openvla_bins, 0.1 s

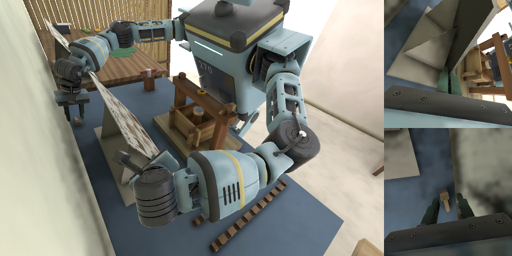R -513 -49 770, -25 81 54, -71 23 -67, 40. L -111 92 503, -24 -13 96, 75 -65 10, 3. Base. Camera 567, 11 -75 -65

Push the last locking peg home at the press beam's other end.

130 133 131 128 129 129 93 128 128 128 128 128 128 1 128 128 128
